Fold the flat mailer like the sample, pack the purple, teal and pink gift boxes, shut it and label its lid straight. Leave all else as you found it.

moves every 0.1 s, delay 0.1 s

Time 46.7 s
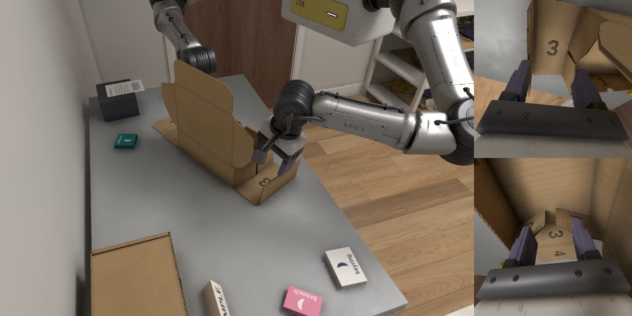C542 R477642448499600499430499428054e449583524 L523638403485598515432479570062e610596378

L510504493498500497462
L517508486496500496500
L517515487497500496500
L511523493498500498500
L504529499499500499500
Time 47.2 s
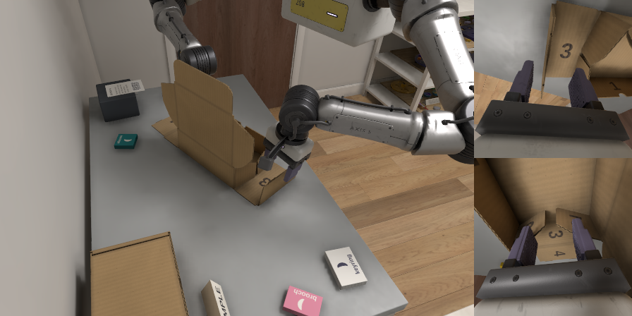C542 R477642448499600499430499428054e449583524 L528641398489599511431485571050e613595378

L500531503500500499460
L499527504
L499521503
L501512502
L501505502
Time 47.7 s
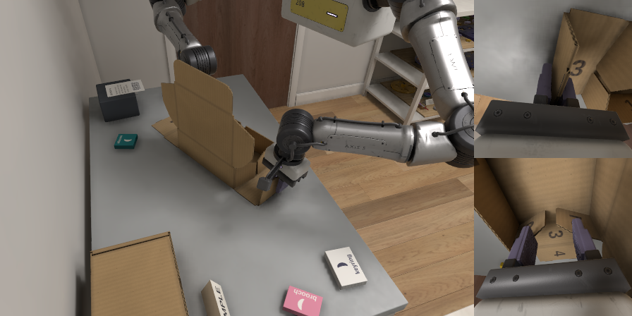C542 R477642448499600499430499428054e449583524 L528654398491599511431486571009e612600380

hold
hold
hold
L502504502
L503504501
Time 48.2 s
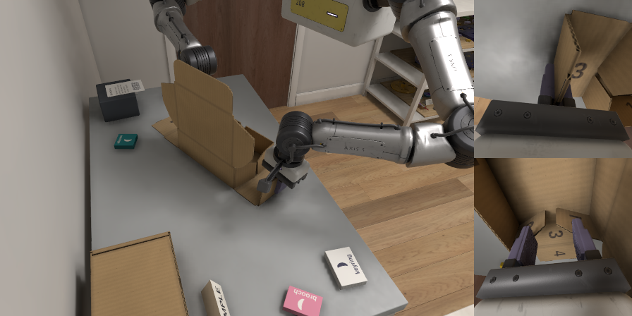C542 R477642448499600499430499428054e449583524 L528655398491599510430486570002e612601380

L505503499
L508503496
L511503492
L513503490
L514503489497500498500
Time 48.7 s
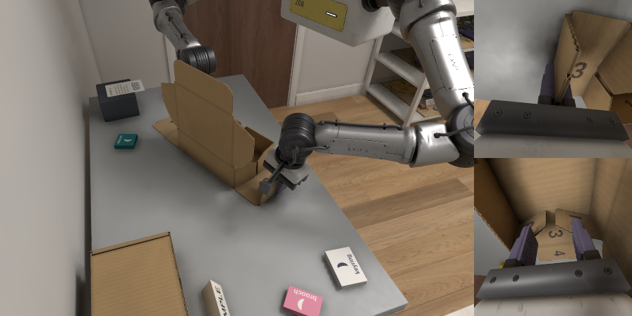C542 R477642449499600499430499428052e449583524 L528655397488599513431483570002e614600380

L511500493
L507496497
L504490498
L503484499497501498500
L501481501
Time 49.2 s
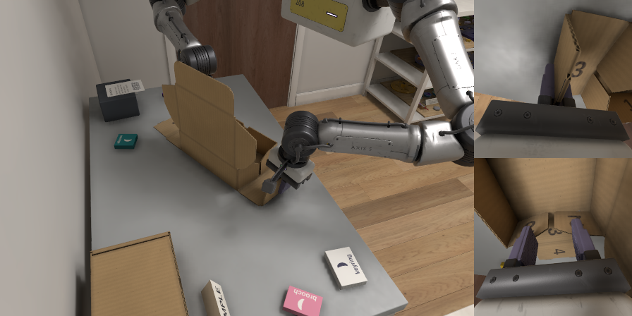C542 R477642449499600499430499428052e449583524 L529653396490599511430485570002e615599380

L499479504
L495479507
L492480510499501500500e487495496
L489482513499501500500
L487485516
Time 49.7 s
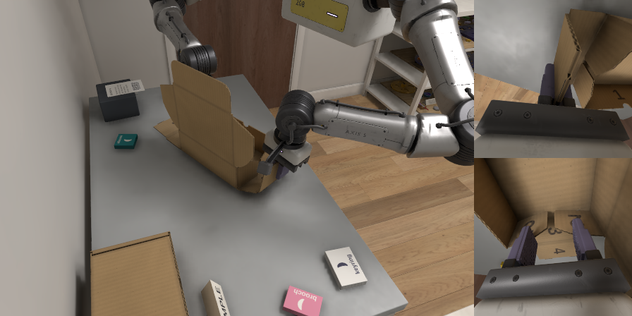C542 R477642449499600500430499429052e448582524 L527642399493599508430489571002e611596378

L487488516
L488491515500501500500
L490494513
L493497510
L497500506500501501500
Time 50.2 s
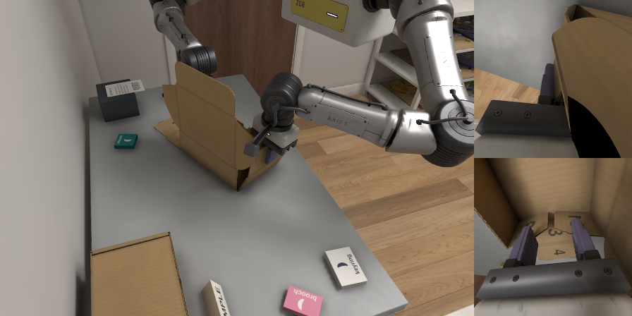C542 R478642448499600499430499429052e449583524 L521637405493599508430490571002e602597378

hold
hold
L497500506499501500500
L495499509499501500510
L494500510505501505500
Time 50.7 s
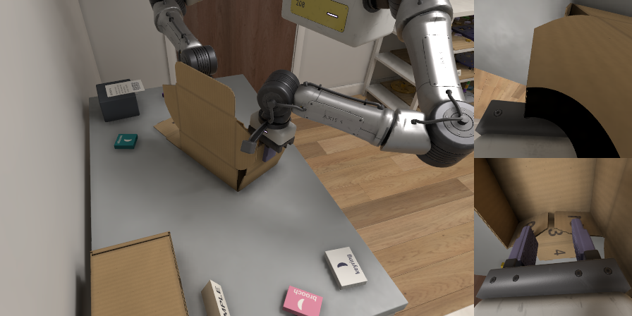C542 R478642448500600499430499429052e449583524 L520637406494600507430490571002e600598378

L495501509510501511518
L496502507513501514500
L497502506514500514515
L498502505513500512500
L498502505511500511507
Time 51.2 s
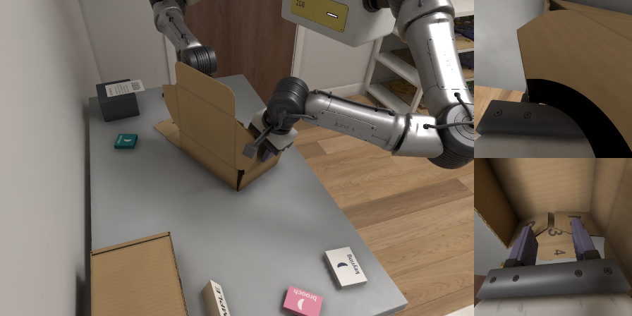C542 R478642448500600499430499428052e449583524 L517636410477594523434467567029e606600379

L498503505510500510500
L499503505509500508510
L498503505508501507500
L497503506507501507513
L496506506507500506500
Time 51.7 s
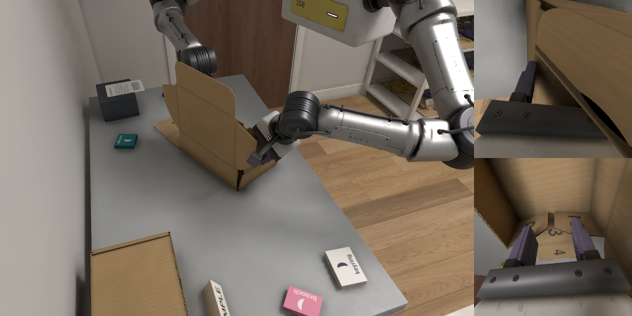C542 R478642448499600499430499428052e449583524 L515636411461583540442444560050e614602381

L496509507506500505518
L495509508506500506500
L494505509507500507522
L495504508507500506500
L496496507505500505500
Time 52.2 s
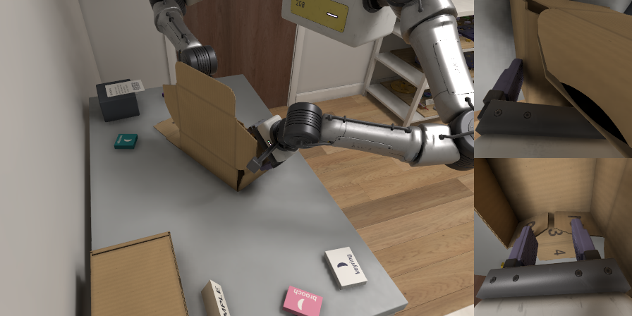C542 R478642448499600499430499428052e449583524 L513638414453574548448433552086e616604382

hold
L500498503
hold
hold
hold
L501497502505500505505
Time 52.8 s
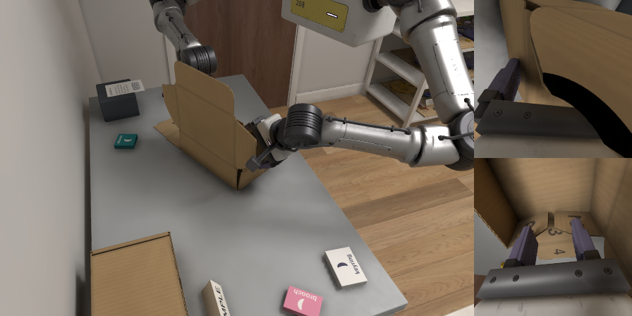C542 R478642448499600499430499428052e449583524 L512636415450571550450429551089e616605383

L501494503510500510500
L502494502513500512500
L503494500513500513500
L503496499514500513500
L503497499513500512500e510511510
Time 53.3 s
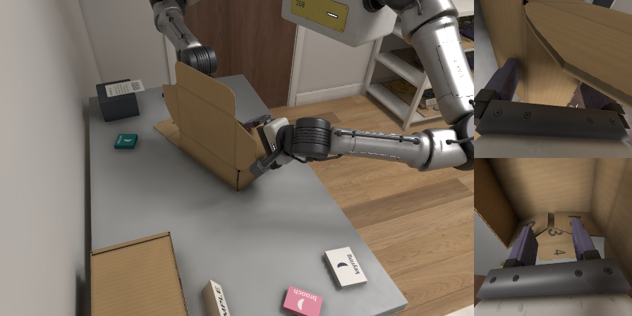C542 R478642448500600499430499428052e449583524 L512633415442556559461417539094e622608386

L502498500508500508500
hold
hold
L501504501499500499460
L502507500498500497460
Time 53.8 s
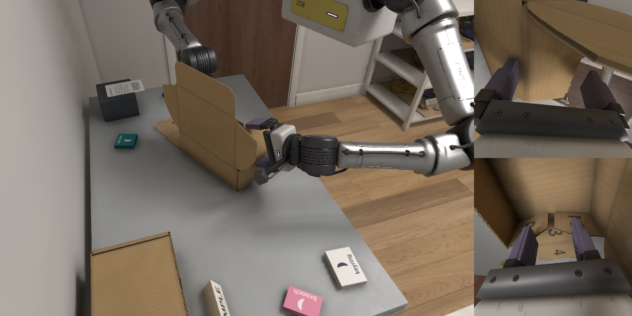C542 R478642448500600499430499428052e449583524 L513632414435538566474407527094e625611388

L502510500496501495460
L502510502494501494460
L503511504490500491460
L506511505488500488464
L509511507486500486500
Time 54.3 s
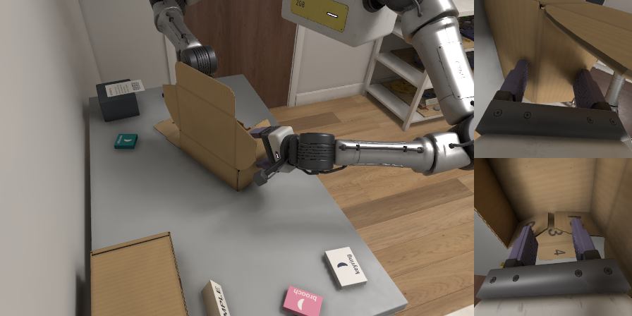C542 R478642448499600499430499428053e449583524 L514636413440551562465414536065e623608386

L510511509485500485500
L511509511485500484500
R501512505501500499507 L510508511485500484500
R501507505 L506507509486500486500
R501502505 L501506506487500487500
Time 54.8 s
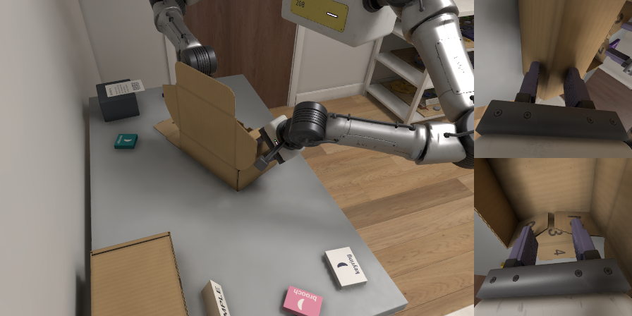C542 R478642448500600499430499428052e449583524 L518640417455577546446436555038e618603382

R501503504 L499506505487501487500
L499508503487500487500
R502504502500500500500 L500511502487500487500
L500513501487500487500
L500515501487500486500
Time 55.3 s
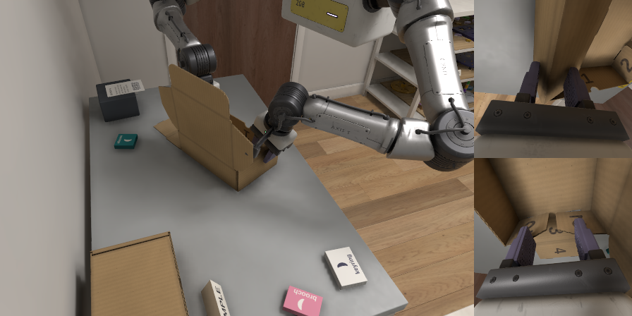C542 R478641449500600500430500429059e448582524 L518644419476594524434466567038e605605382

R501505502 L501516500487500486500
L503515499487500487500
L504512498488500489484
L506510496489500490500
L507508495491501491478
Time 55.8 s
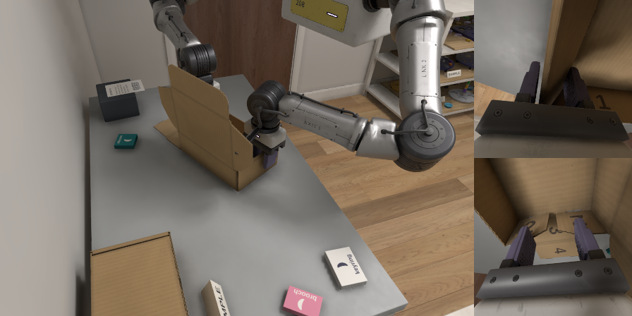C542 R478641449500600500430500429059e448582524 L519651418502600499430502571038e592607384

L506506496494501493500
L506505496496500495500
L504506498497500497500
L503507500497500497500
L502508500
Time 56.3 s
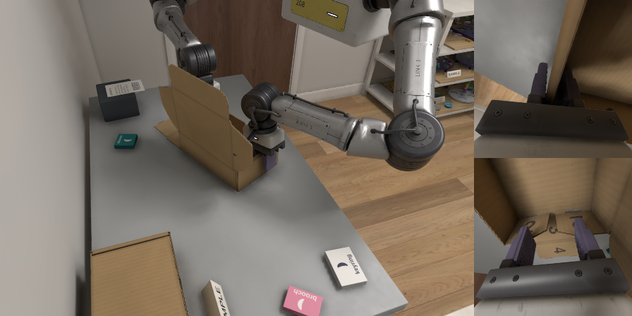C542 R478641449500600500430500429059e448582524 L521653416511599488431516570019e589607384

L502509501
L502512501499500499497
L502514502e499502501
L501515502
L501515502
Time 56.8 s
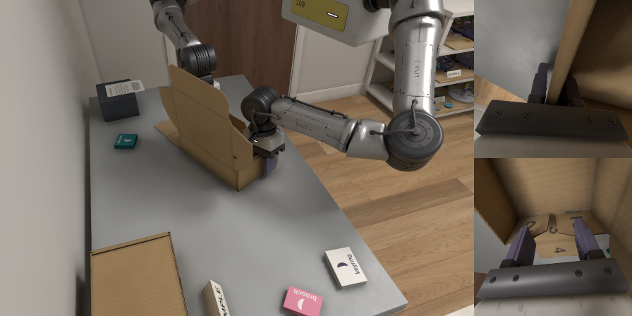C542 R478641449500600500430500428059e448582524 L521655415512598487431518570019e588607385

L501516502
hold
L501514502500501499500
hold
L501513502
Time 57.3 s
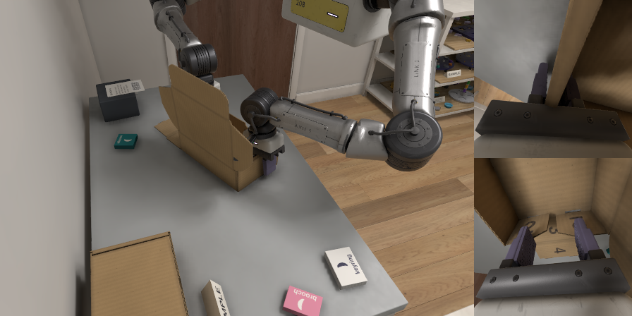C542 R478641449500600500430500428059e448582524 L521656415513598487431518570019e588608385

hold
hold
L501512502
L501507502502500502500
L500502503504500504493
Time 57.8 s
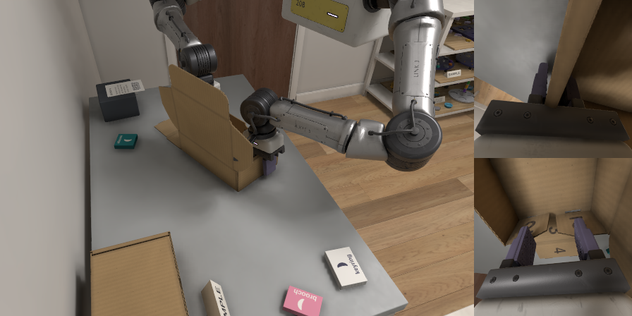C542 R478641449500600500430500428059e448582524 L521657415513598487431518570018e588608385

L500500503505501505494
R500502502500501500519 L499500504506501506492
R498493504500505500500 L499501503507500507500
R495483507500511499500 L500501503507500507493
R490483509500519499500 L500501502504500504494
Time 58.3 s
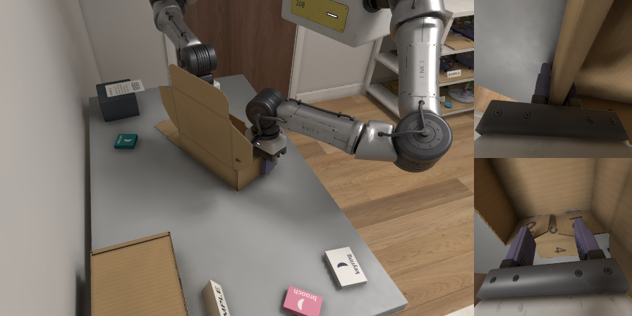C542 R478641450500600500428500431059e448582525 L520656416504600496430505571011e593608384

R487492513500526499500 L500501501501500501495
R486498515500529499500 L500501501500500500495
R485499515500529499500e495500518
R485500514500529499500e495499518
R486500514500530499500
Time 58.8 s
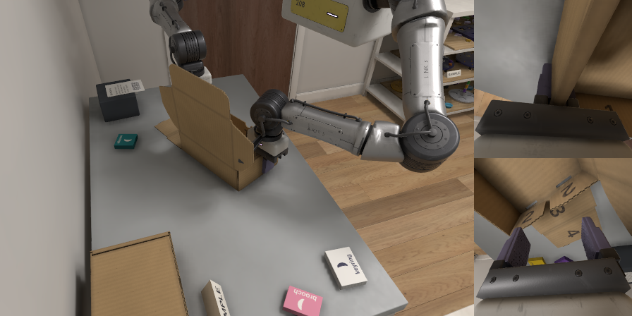C542 R472636456501600500407501464078e445581534 L521656417500600500430500571009e595607384

R486501515500530499500
R486500515500529499500
R485501515500529499500
R485502515500529499500
R486506515500529499500
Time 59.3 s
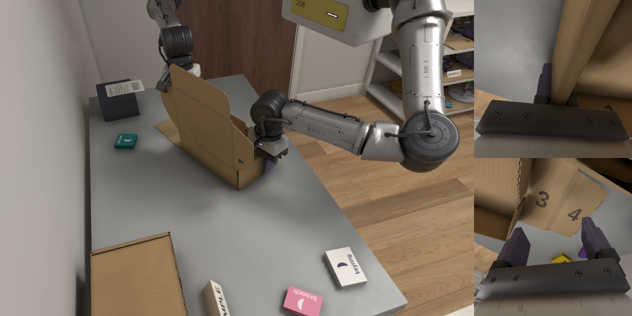C542 R464635463503600498402503518078e443582544 L521656417500600500430500571009e595607384

R486510514500529499500
R487520514500527498500e501508516
R488529512500524499500
R493530508500515500500
R498525503500506500500
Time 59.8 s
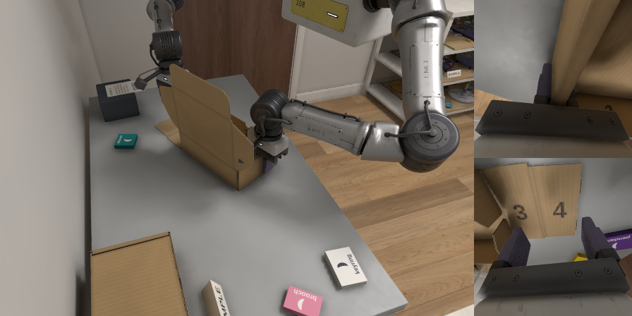C542 R456643471504600496427505568078e443586553 L521656417500600500430500571009e595607384

R500514500
hold
hold
hold
R501509501
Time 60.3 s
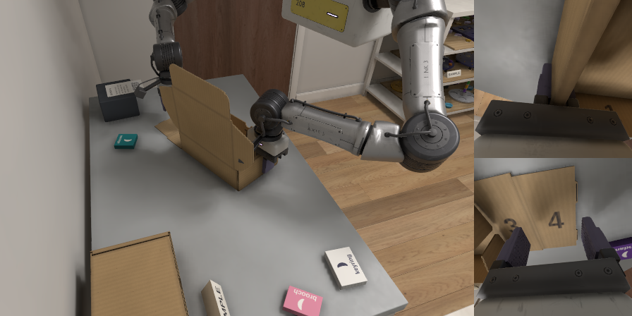C542 R456650472503600496430505572078e444590554 L521656417500600500430500571009e595607384

R502517502
R503518502
R501514501
R500511500
R501507499
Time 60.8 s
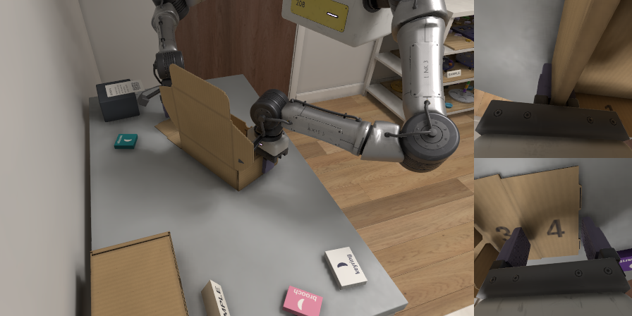C542 R456657473503600496430505571078e446593554 L521656417500600500430500571009e595607384

R505503495
R509502491
R510502491
R508501492
R507496495
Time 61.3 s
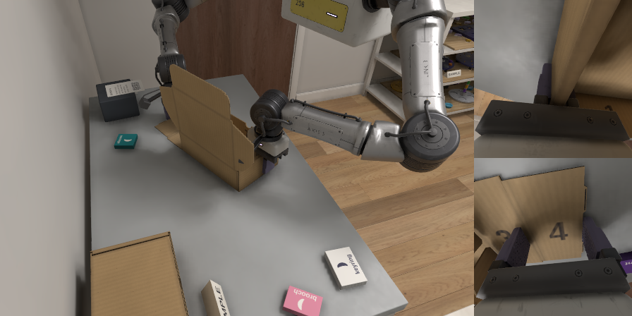C542 R457658471502600498430503572080e446594551 L521656416501600499430501571009e595607383

R506490496
R506484495
R507483494 L497501503
R509483492e497490495
R510484491e498492493
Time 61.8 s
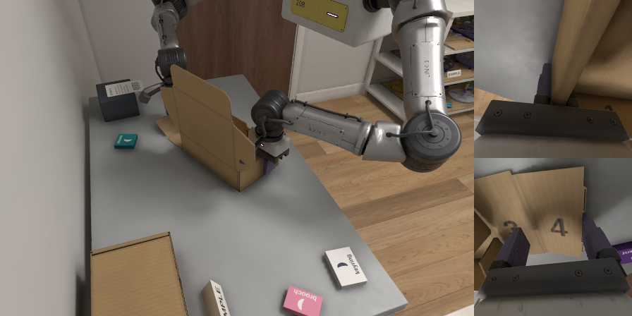C542 R458653470502600498430503572079e445592551 L521656416501600500430501571009e596607383

R511485490
R510489491
R502495499
R493504508
R489515513
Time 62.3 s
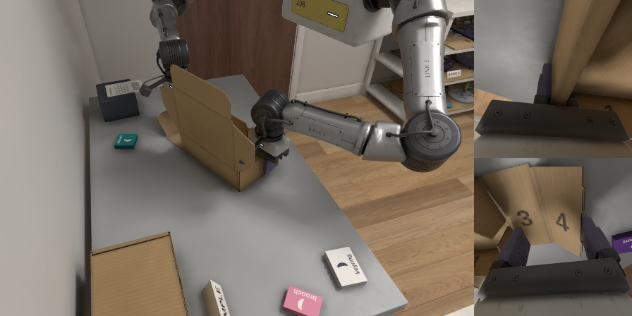C542 R460647468503600497430504571078e445589549 L521656416500600500430500571009e596607383

R489523512
R494525507
R497522503
R500513500
R503506498
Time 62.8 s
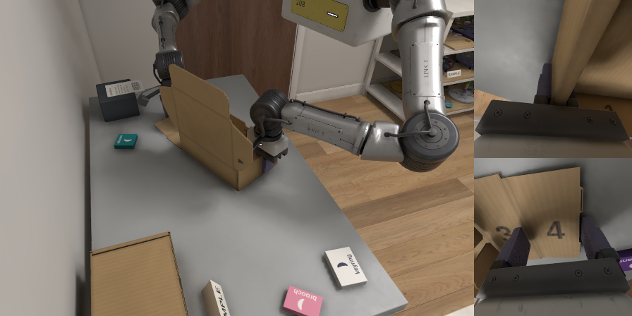C542 R456658473504600496430505571078e446593554 L520656417500600500430500571009e595607384

R506501495
R507500493
R507499493
R507497494
R507493494
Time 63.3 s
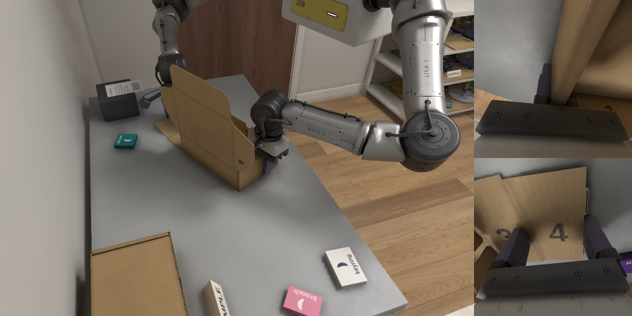C542 R458658471503600497430504572079e446594552 L521656416501600500430501571009e595607383

R507489494
R508487493
R509486492499500498460e498493494
R508486493499500498460e497492495
R507487494498500499460
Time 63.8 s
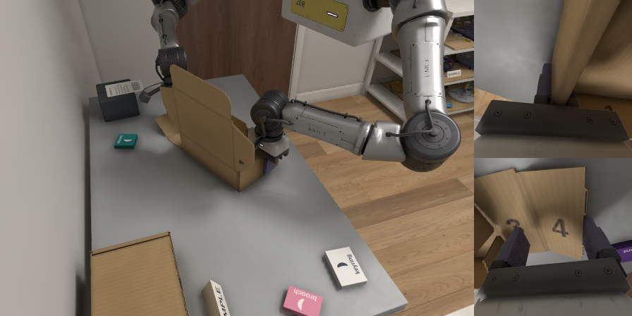C542 R459651470503600498430503572079e445592550 L521656416501600500430501571009e596607383

R508492494498500499460 L498501503501501501500
R507496494499500499460
R506505494501500501460
R506514495504500504468
R505518496508500508500
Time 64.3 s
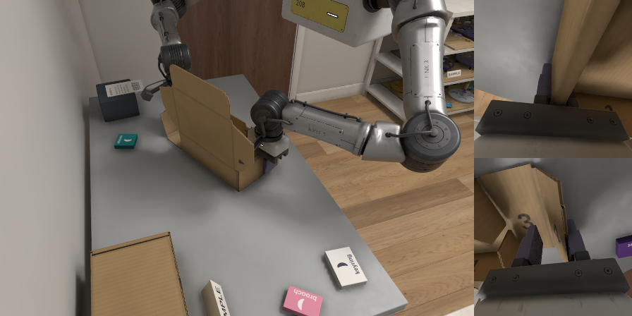C542 R461649467502600498430503572037e445590548 L521656416500600500430500571009e596607383

R503515498512500511500
R502510498515500514500
R502504498515500515486
R502501499510500511500
R500500500
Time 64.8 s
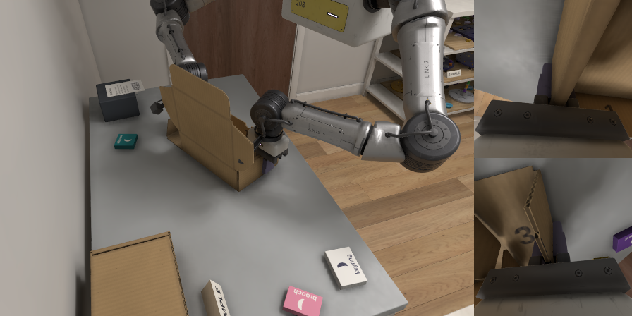C542 R463655466480596521433471569003e448592533 L521656416500600500430500571009e595607383

hold
hold
hold
R501496500501500501500
R501492499
R503485498500500500500
